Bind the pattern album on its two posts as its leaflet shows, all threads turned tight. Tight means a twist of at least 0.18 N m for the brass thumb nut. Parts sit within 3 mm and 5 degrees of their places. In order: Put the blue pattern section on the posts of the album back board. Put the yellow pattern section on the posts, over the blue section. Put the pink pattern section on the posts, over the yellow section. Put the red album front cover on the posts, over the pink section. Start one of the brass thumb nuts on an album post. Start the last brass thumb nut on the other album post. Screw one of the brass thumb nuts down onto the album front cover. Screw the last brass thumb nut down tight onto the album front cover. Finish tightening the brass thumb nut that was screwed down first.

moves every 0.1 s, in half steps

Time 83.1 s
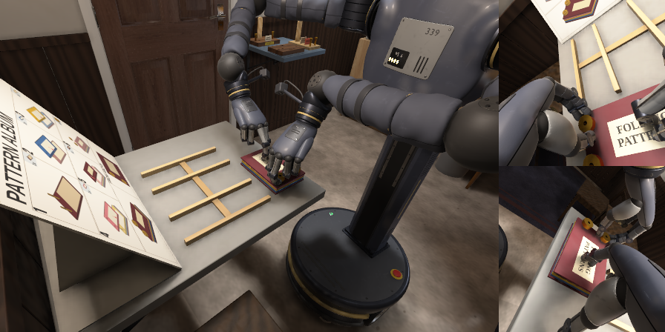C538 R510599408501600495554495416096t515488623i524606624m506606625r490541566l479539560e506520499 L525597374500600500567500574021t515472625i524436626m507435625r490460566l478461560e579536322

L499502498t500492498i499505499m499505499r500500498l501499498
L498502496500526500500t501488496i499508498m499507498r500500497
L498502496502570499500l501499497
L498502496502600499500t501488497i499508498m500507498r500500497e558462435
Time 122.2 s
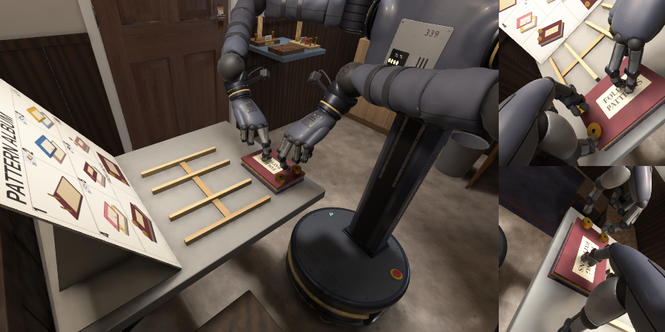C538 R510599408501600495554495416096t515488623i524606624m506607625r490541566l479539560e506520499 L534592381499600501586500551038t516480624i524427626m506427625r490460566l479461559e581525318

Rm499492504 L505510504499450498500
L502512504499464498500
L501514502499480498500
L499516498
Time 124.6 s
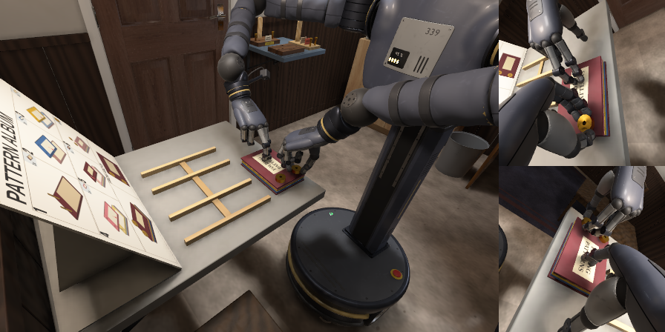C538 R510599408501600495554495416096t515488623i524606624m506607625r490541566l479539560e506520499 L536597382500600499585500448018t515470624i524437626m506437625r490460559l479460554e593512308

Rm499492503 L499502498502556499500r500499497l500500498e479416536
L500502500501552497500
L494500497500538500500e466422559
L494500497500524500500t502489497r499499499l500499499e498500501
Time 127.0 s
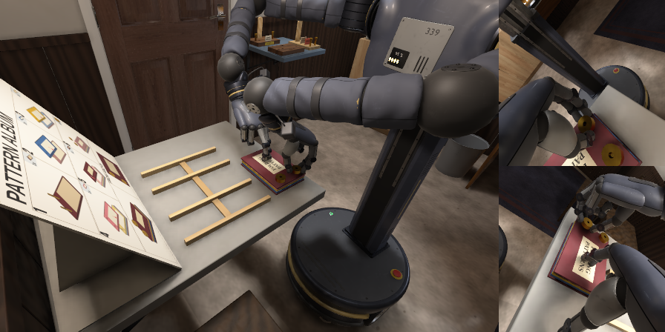C538 R510599408501600495554495416096t515488623i524606624m506607625r490541566l479539560e506520499 L536597382500600501403500477018t515471624i524438625m506438625r490457556l478458551e570530332

L496500497497522499500
hold
hold
hold
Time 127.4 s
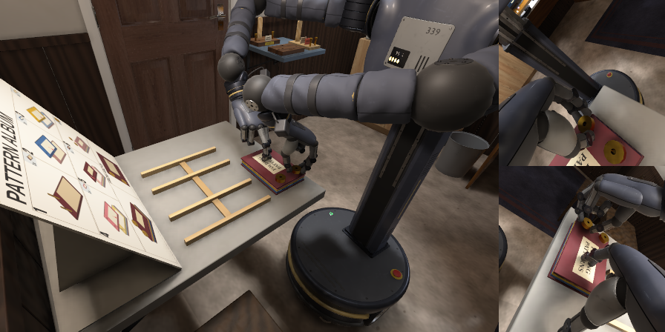C538 R510599408501600495554495416096t515488623i524606624m506607625r490541566l479539560e506519499 L536597382500600500402500480018t514471624i524438625m506438625r490457556l478458551e569529335

hold
Lt500493498i499504499m500502499
L499502498500494500500t499500500i500501500m500501500
L499502498500456500500t500502500i500499500m500499500
L497502499500414500500t500503500i500497500m500497500e538502441
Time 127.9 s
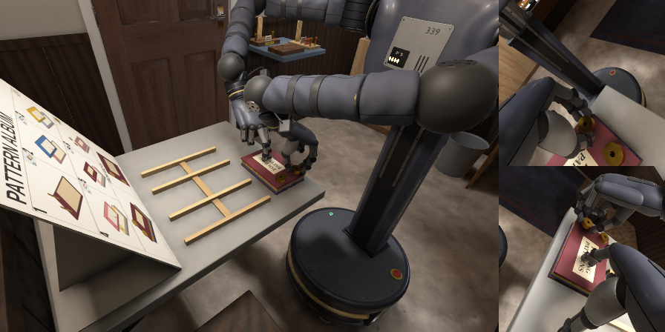C538 R510599408501600495554495416096t515488623i524606624m506607625r490541566l479539560e506519499 L536597382500600499403500474020t514473624i524438626m506437625r490457556l478458551e571529332

L498502496500394500500t501503500i500496500m500496500
L497500495500392500500t501504500i500493500m500494500r500501502l500501502e564498420
L496500497503392501500t501502500r500504503l500501504
L497502499503392501500r500501505l500501503e568486432
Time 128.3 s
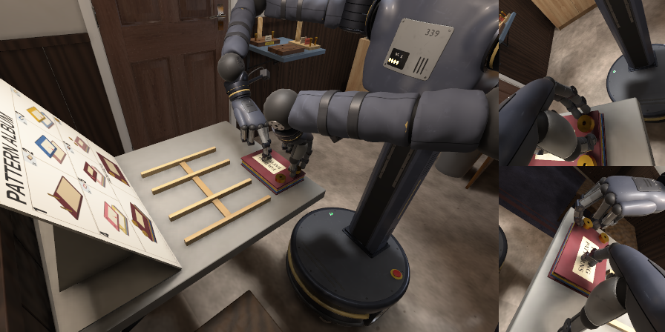C538 R510599408501600495554495416096t515488623i524606624m506606625r490541566l479539560e506520499 L536597382500600499449499414029t514476624i524432625m506432625r490458557l478459552e583529316

L499502498500394500500r500501503l501501505
L497502499500400500500m500499500r500499505l501501504e550458457
L498502501501420502500l501501504e531444477
L497500499501444502500l500500502e511442494
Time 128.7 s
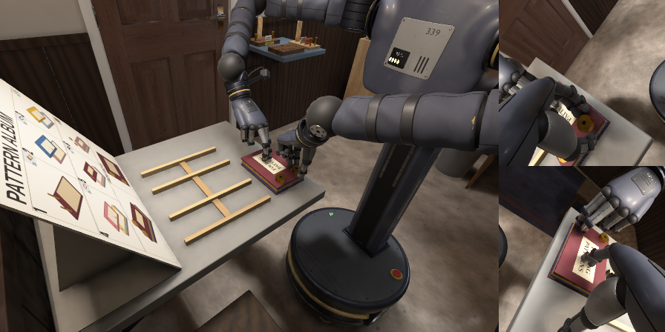C538 R510599407501600495554495416096t515488623i524606624m506606625r490541566l479539560e506520499 L536597382500600499528499404032t515477624i524430626m506430625r490459563l479461558e593520307

L497500499502456499500r500500502l500500501
L495502498502460499500
Rm500491503 L496502497500460500500
L499502498500460500500r500501501e491456514
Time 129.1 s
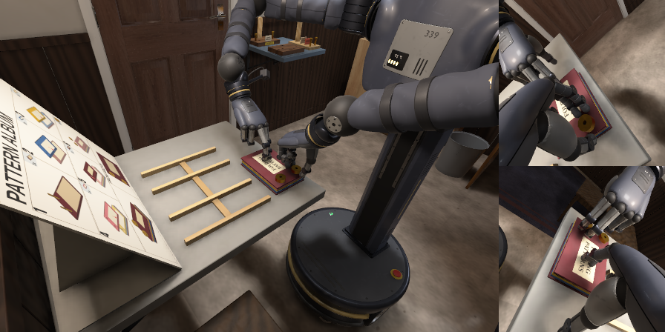C538 R510599407501600495554495416096t515488623i524606624m506606625r490541566l479539560e506520499 L536597382500600499557500418032t515477624i524430626m506430625r490459565l478461559e592508309

L500502500500458500500e504500495
L497502499500458500500
L496502497500458500500
L496502497500458500500
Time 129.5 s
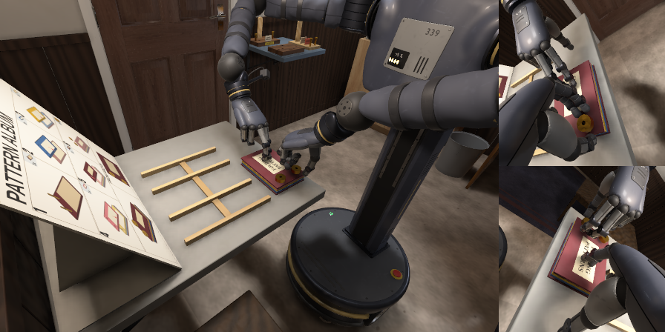C538 R510599407501600495554495416096t515488623i524606624m506606625r490541566l479539560e506520499 L537597382500600499579499439032t515477624i524430626m506430625r490460566l478461559e594513307

L495502498500448500500
Re494496481 L495502498500422500500e491562505
L496502500500400500500
L496500500500392500500e447556545
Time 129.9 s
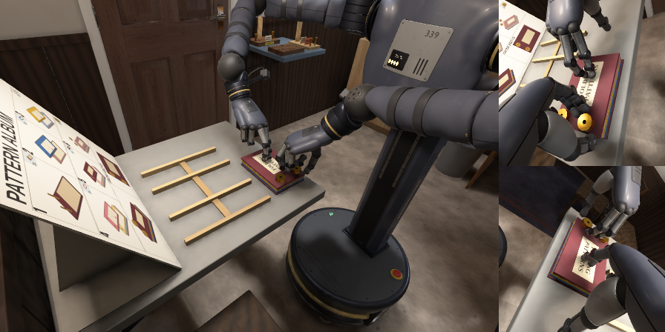C538 R510599407501600495554495416096t515488623i524606624m506606625r490541566l479539560e506520499 L536597382500600500598499480032t515477624i524430626m506430625r490460566l478461559e592526308

L496500500500390500500
L497502499498390501500e431544574
L498504501497408499500
L498502501497450499500
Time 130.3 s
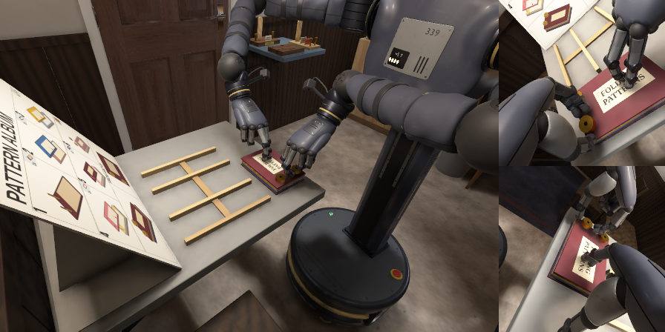C538 R510599408501600495554495416096t515488623i524606624m506606625r490541566l479539560e506519499 L536597382499600500582500557032t515477624i524430626m506430625r490460566l478461559e580536321

hold
hold
hold
Lt500494500i500506500m500507500
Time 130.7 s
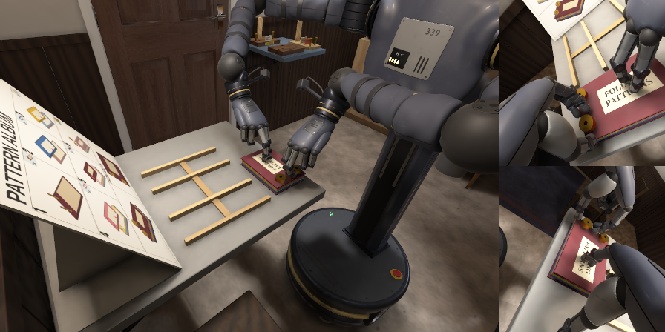C538 R510599407501600495554495416096t515488623i524606624m506606625r490541566l479539560e506519499 L536597382499600499574501567032t515477624i524430626m506430625r490460566l478461559e579537323

Lt500490500m500510500
Lt500494500i500506500m500505500
L499504498502502499500t500499500i500506500m500505500
Lt501496499i499502499m500502499
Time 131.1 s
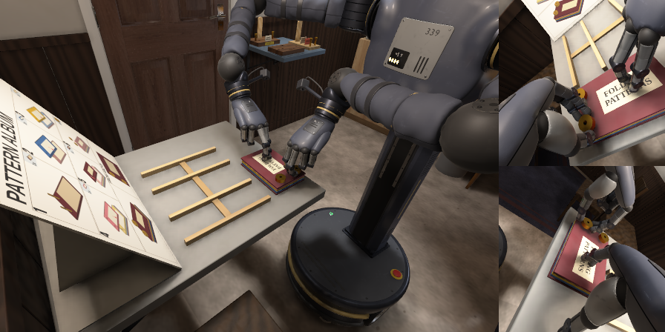C538 R510599408501600495554495416096t515488623i524606624m506606625r490541566l479539560e506519499 L536597382500600500574500567020t515471625i524436626m506436626r490460566l478461559e579537322

L497502499500508500500t501491498i499504499m500505498r500500497l500500498
L497502499499546498500t501486496i498505498m500506497l501500497
L497504499501586497500t501489497m500505498r500500497e547460440
L499502498502604499500t500490497r500500497l501499498
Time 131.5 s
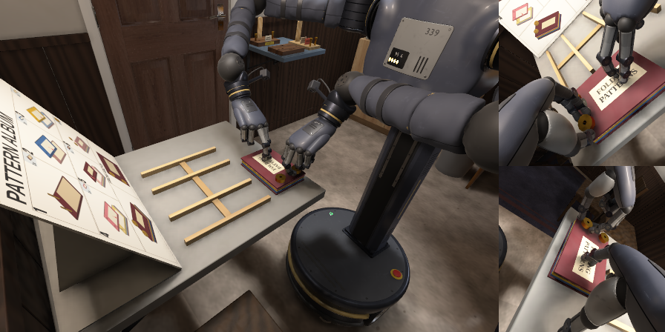C538 R510599408501600495554495416096t515488623i524606624m506607625r490541566l479539560e506519499 L536597382501600499588500547018t515470624i523436625m506437625r490460563l479461557e584533316

L499502498502608499500r500500497l501499498e564448438
L497504499502608499500t500489497i500507498m500506498r500500497l500500498
Re494494481 L498504501502602499500m500507497r500500497l500500498e537436471
Rm499492504 L500502500503578501500l500500498
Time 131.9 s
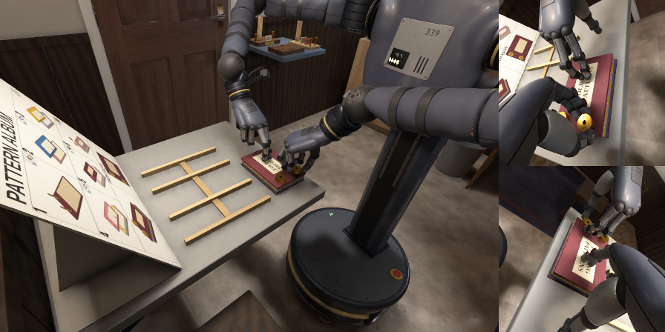C538 R510599407501600495554495416096t515488623i524606624m506606625r490541566l479539560e506519499 L536597382500600499592499461018t515469624i524436625m506437625r490460560l479460554e595520306

L497502499502550499500r500499497l500499498
L498502501502536499500
Rm499492503 L501502502502534499500e482444521
L500502500501534497500t501488496r499499499l500499499
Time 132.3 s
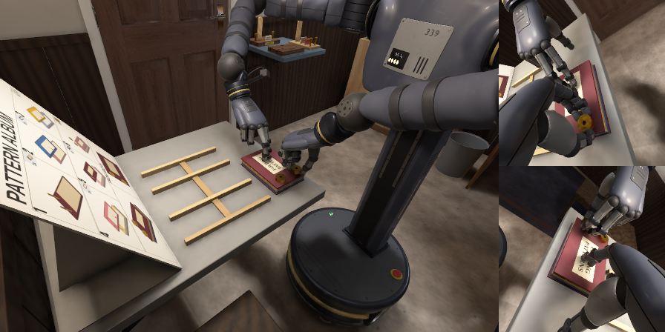C538 R510599408501600495554495416096t515488623i524606624m507606626r490541566l479539560e506519499 L536597382499600500575500433018t514470624i524437625m506437625r490459557l479459552e593510308

Rm499492502 L500502500501534497500e475436534
L497502499500534500500e488480516
L497502499500534500500r500498499
L500502500502536499500e518570470
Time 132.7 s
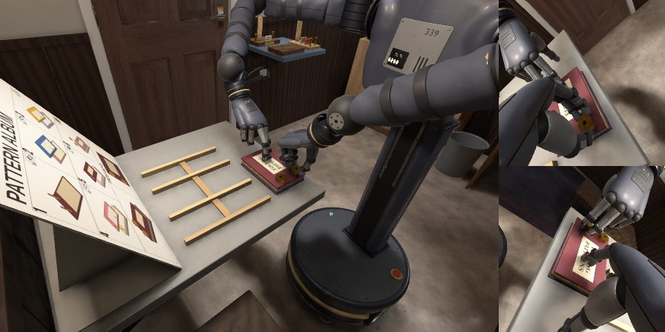C538 R510599408501600495554495416096t515488623i524606624m506607625r490541566l479539560e506519499 L536597382500600499556500417018t515470624i524437625m506437625r490458556l478458551e591505311

L500502500501538497500e517582473
L500502500499538498500e513576482
Re494500485 L500502500500538500500e506564490
L500502500500556500500e497578504
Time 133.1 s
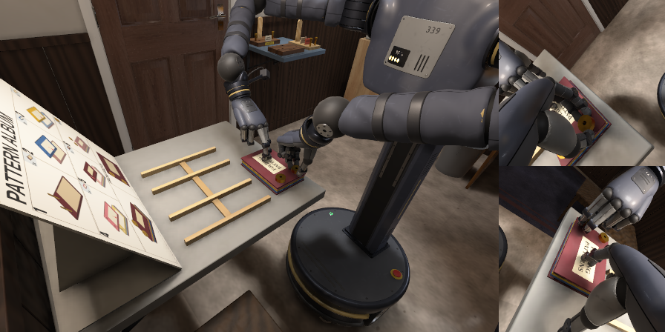C538 R510599407501600495554495416096t515488623i524606624m507606625r490541566l479539560e506519499 L536597382500600500534500406018t514470624i524437625m506437625r490457556l478458551e594521307

L499502498499586498500
L499502498499604498500
L500502500499610498500
L500502500500610500500e432508568
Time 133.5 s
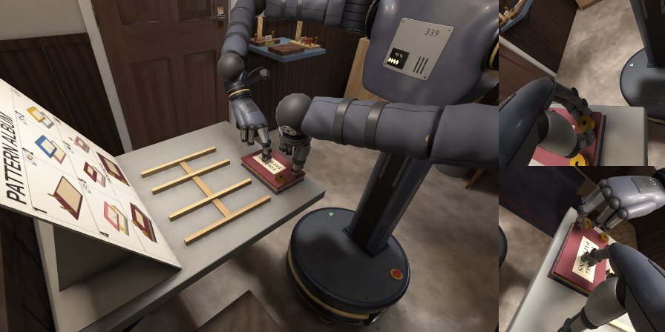C538 R510599408501600495554495416096t515488623i524606624m506607625r490541566l479539560e506520499 L536597382500600500461500408018t514470624i524437625m506437625r490457556l478458551e584533315

L499502498500610500500
L499502498499610498500t503487497i499504499m500505498e436490580
L499502498497608499500e441476580
L499502498497580499500
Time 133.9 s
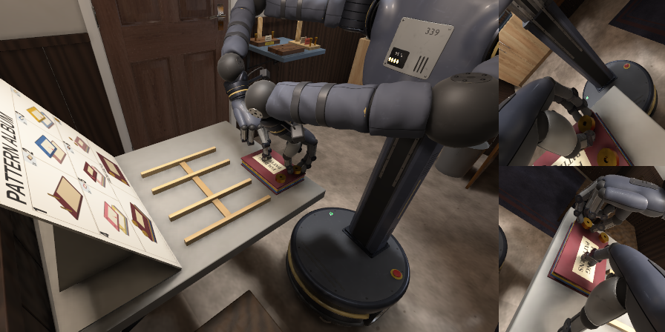C538 R510599408501600495554495416096t515488623i524606624m507607625r490541566l479539560e506519499 L536597382500600501406500465018t515471624i524437625m506438625r490457556l478458551e571531331

L499502498497538499500
Lt500486496
Rm499490502
L499502498500500500500
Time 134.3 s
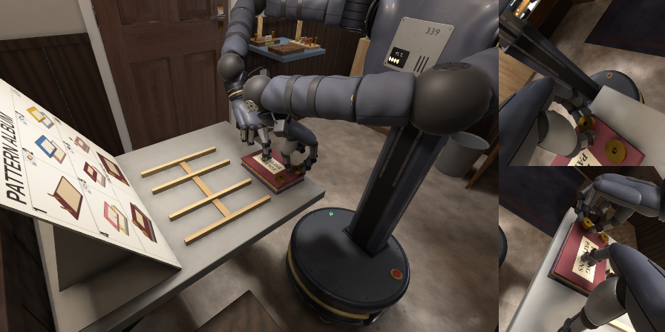C538 R510599407501600495554495416096t515488623i524606624m506607625r490541566l479539560e506519499 L536597382501600500402501482018t516471624i524437625m506438624r490457556l478458551e569530335

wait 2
Rm499491503
hold
Rm499491504 Lt500492498i500502499m500502499
L498502496498498501500t500499500i500501500m500501500
L500502496496478502500t500501500i500499500m500499500
